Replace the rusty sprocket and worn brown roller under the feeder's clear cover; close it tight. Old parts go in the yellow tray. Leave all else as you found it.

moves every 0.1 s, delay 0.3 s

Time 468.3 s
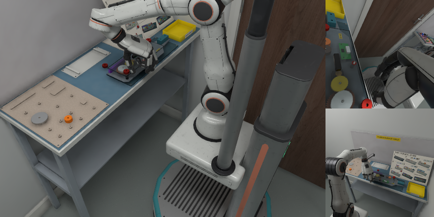C544 R472699520500600500599500517040t517536676i533597678m509597678r486558594l469556584e531602471

R481499487500511501500
R488500482500511501500t494491502
R495500477500510500500t491491502
R505500477499510500500t488496501
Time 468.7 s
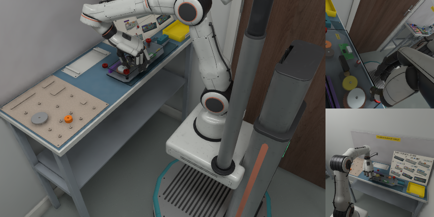C544 R464699521501600500600499498033t528542675i533597678m509597678r486558594l469556584e521605477

R515500480499511501500t489504499
R523500484499511501500t495508499
R526499488499511500500t500508499
R522499505499511500500t503505499
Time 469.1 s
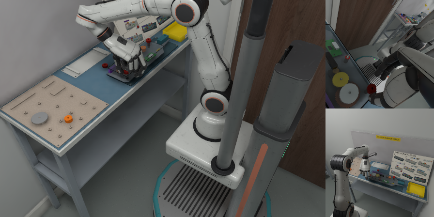C544 R462699513501600500598499482049t519527678i533597678m509597678r486558594l469556584e519606476

R514499521499511500500t504502499
R497500521499511500500t504501500
R481500511500511500500t503500500
R476500503501511499500
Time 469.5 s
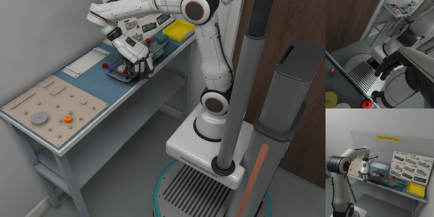C544 R471699512500600500594500465040t517536676i533597678m509597678r486558594l469556584e526603475

R476500501501510500500t499492502
R476501501500506501500t494488502
R476501501t490487502
R484501500t491492501
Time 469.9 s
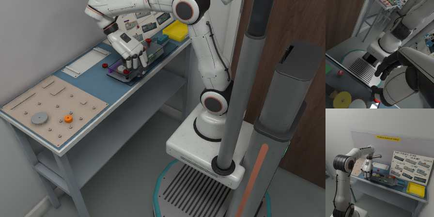C544 R464699517501600500586499450031t528545675i533597678m509597678r486558594l469556584e520606481

Rt498500500
Rt501503500
hold
Rt502503500
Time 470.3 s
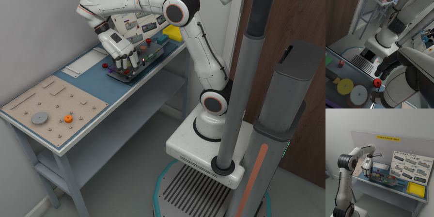C544 R456700518501600500584499446045t519531677i533597678m509597678r486558594l469556584e513610484

hold
R504499495
R510498486
R514497481
R514498482
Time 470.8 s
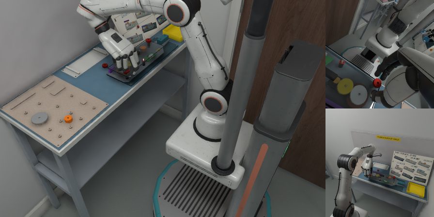C544 R456700518500600500585500447040t521536677i533597678m509597678r486558594l469556584e513610484

R517499481t500506499
R523499480t503511498
R526499493t505511498
R525499515t503504499
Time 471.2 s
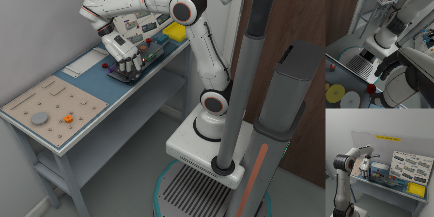C544 R460699511500600500585500447049t519527678i533597678m509597678r486558594l469556584e519607480

R513499527t500499500
R492500523
R478500515t499498501
R477500508
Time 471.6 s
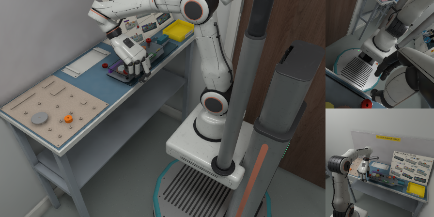C544 R470699510500600501585501447037t522538676i533597678m509597678r486558594l469556584e527603476

R480500500t495490502
R483500489t491487502
R491500481t487487502
R501501478t485496500
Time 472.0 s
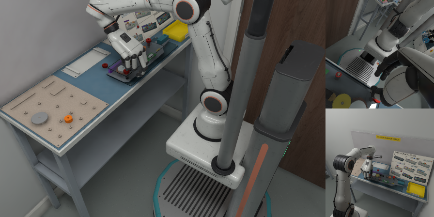C544 R465699517501600500584499446030t529546675i533597678m509597678r486558594l469556584e519607481

R513500479t489506499
R522499480t496509499
R525499492t501508499
R524499515t505505499
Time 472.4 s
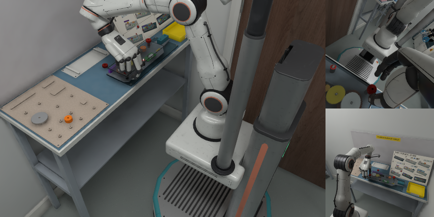C544 R461699512501600500585500447051t518525678i533597678m509597678r486558594l469556584e518607480

R512499527t506503500
R492499523t505501500
R479500514
R477500508
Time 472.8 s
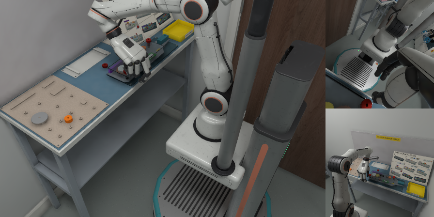C544 R470699509500600501585501447041t516535676i533597678m509597678r486558594l469556584e526603476

R479500501t497488502
R482501490t492485503
R490501482t488485503
R501501477t484492501
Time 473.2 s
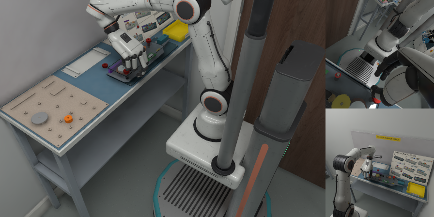C544 R465698517501600500585499447029t528547674i533597678m509597678r486558594l469556584e520607481

R513500478t488504499
R521499479t494509498
R525499493t500509499
R524499515t504507499
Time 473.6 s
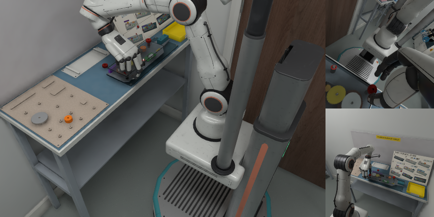C544 R461699512501600500585500447052t520523678i533597678m509597678r486558594l469556584e518607480

R512499526t506504500
R492500522t506502500
R479500515
R477500508
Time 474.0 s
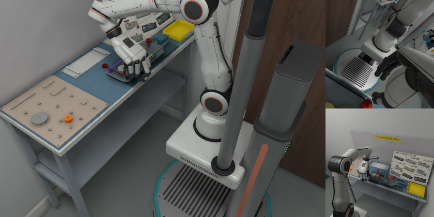C544 R470699510500600501585501447042t515534676i533597678m509597678r486558594l469556584e526603476

R475501505t497489502
R473502503t492487502
R478502501t489489502
Rt495497500
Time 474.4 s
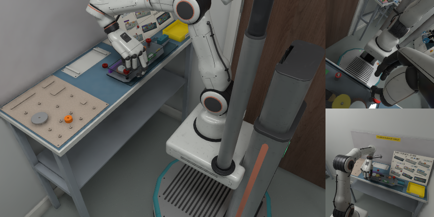C544 R465698517501600500585499447031t528545675i533597678m509597678r486558594l469556584e520607481

Rt500502500
R501499500t502504500
Rt502503500
Rt501506500i500495500m500495500
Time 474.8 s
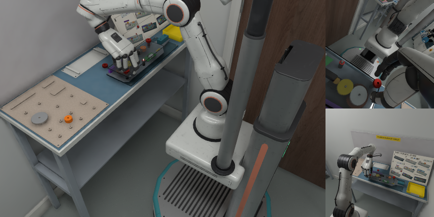C544 R456699518501600500585499447044t519532677i533597678m509597678r486558594l469556584e513610484

Rt500510500i500490500m500489500
Rt500512500i500489500m500488500
Rt500503500i500499500m500499500
Rt501511497i499496499m500496498r500500497l501500498
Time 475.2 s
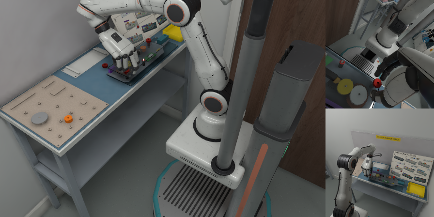C544 R456699518500600500585500447036t521538677i534594678m509595678r486558594l469556584e513610484

Rt502520493i498491497m500492496r500500496l501501496
Rt503529489i498485495m499485494r500500496
Rt503527490r500500496l501501496
R501499499500494500500r500500496l501501497
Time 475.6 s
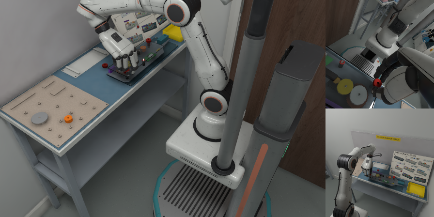C544 R456699518500600500585500447019t521547676i533588678m509587677r486558593l470556583e513610484

R501498499500485500500r500500496l500501497
R501498499500476501500t502526491r499501496l500501497
R501498499500469500500i498487496m500490496r499501496l500501497
R501498499500464500500
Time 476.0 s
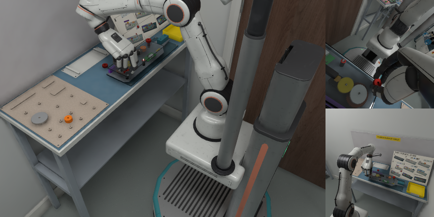C544 R456699518500600500588499453015t522549675i534586677m508585677r486558587l470557578e513610483

R501498499501459500500r500501496l500501497
R501498500501455500500
R501498500501451500500
R501498500501451500500t501525491m500489495r500502498l500500499
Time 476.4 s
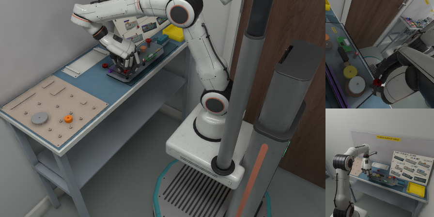C544 R456699518500600499600500499015t522549676i534586677m508585677r486558583l469559575e515608478

R501498500501451500500
R501497500501450501500
R501498500501451501500
R501498500501452501500
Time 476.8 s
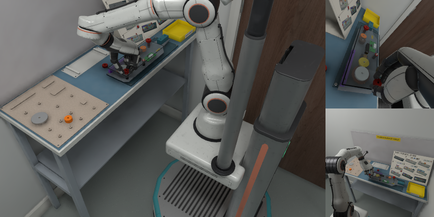C544 R456699517501600499574500567015t522549676i534586677m508585677r486560580l469559573e527603470

R501498500500452501500
R501498500500453501500
R501498500500458502500
R501498500500462502500
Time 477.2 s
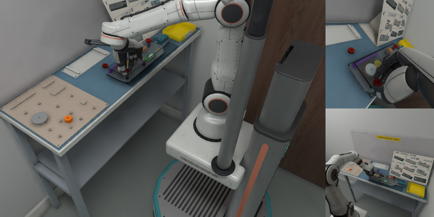C544 R457699517502600500509500600015t522549676i534586677m508585677r486560580l469559573e549599464

R500498500500468502500
R500498500500474502500
R500498500500477502500
R500498501500479501500
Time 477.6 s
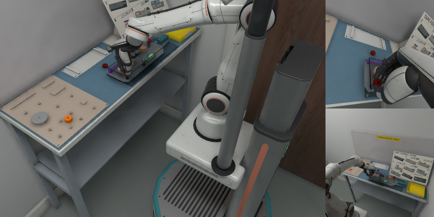C544 R457699517503600500448501586015t521549676i534586677m508585677r486561580l469559573e568601458

R500498501500480501500
R500498501499481501500
R500498501499481501500
R500498501500481500500
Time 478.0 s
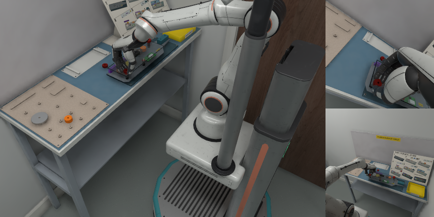C544 R457700517502600501422501563015t521549676i534585677m508586677r486561580l469559573e571602453

R500498501500481500500
R500500500499480500500
R500500500499479500500
R500500501499477500500
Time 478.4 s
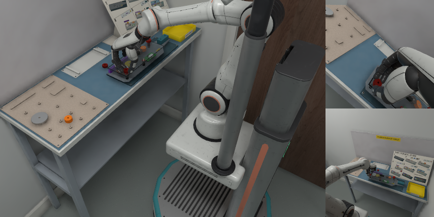C544 R457699517502600501407501537015t521549676i534585677m508586677r486561580l469559573e569602451

R500500501499474500500
R500500500499471500500
R500500500499469500500
R500500500498465500500
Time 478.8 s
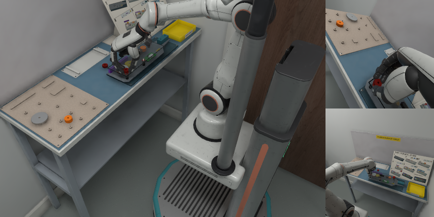C544 R457699517501600501400501505015t521549676i534585677m508586677r486561580l469559573e562600453

R500500500498463499500
R499501501498466499500
R500501500498471499500
R500501500499477499500
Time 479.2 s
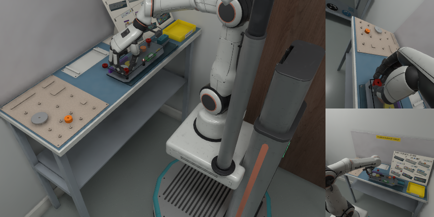C544 R457698518499600502410500457015t521549676i534585677m508586677r486561580l469559573e552599462

R500501499499483498500
R501500499499491498500
R501498499
R501496499
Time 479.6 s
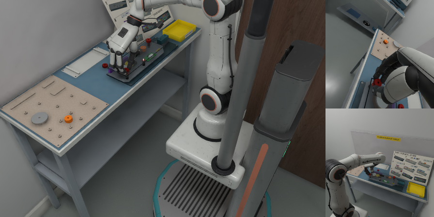C544 R457698518499600501434500425015t521549676i534585677m508586677r486561580l469559573e542600473

R501496499
hold
hold
R501491500
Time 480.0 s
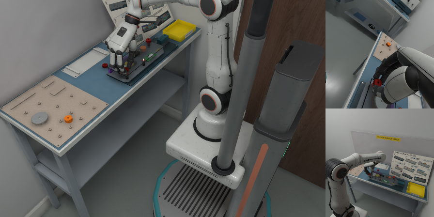C544 R457697518500600501438501422015t521549676i534585677m508586677r486561580l469559573e540600475

R500484500500501500500
R499483498500504500500
R496488496500507500500
R493494495500512500500
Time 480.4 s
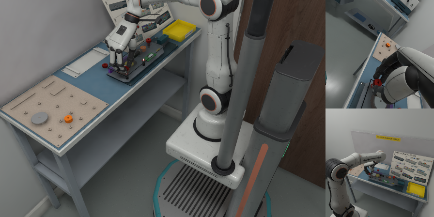C544 R457695518500600501438501422015t521549676i534585677m508586677r486561580l469559573e540600475

R490498493499517500500
R487500491500522501500
R485500489501525501500
R483500487501528501500
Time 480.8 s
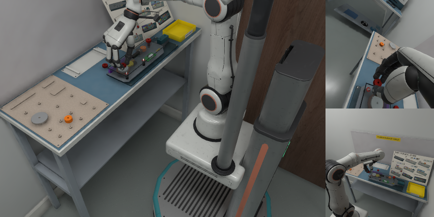C544 R454691516501600500427501432015t521549676i534585677m508586677r486561580l469559573e543600472

R481500487500530501500
R482500488500529502500
R484500489501527502500
R486500489501525501500
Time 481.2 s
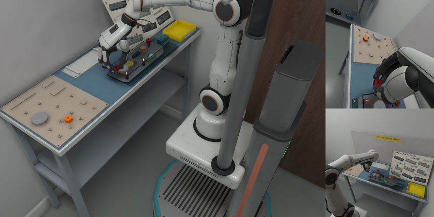C544 R447691511502600500407502465015t521549676i534585677m508586677r486561580l469559573e550599464

R486499490501522501500
R487500491501520501500t503525491i497487495m501487494
R488502492501519501500
R489506492501518501500
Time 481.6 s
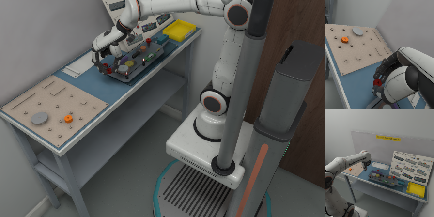C544 R440692506502600499400502504015t521549676i534585677m508586677r486561580l469559573e557599460

R490513493501515501500
R492521495501512501500
R495529497501507501500
R499533499500503501500
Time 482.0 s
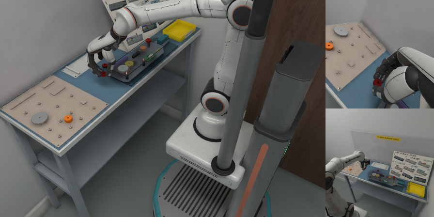C544 R435694503502600500405502532015t521549676i534585677m510586677r486561580l469559573e559600460

R501529500500501500500
R501522500
R501516500
R501512500
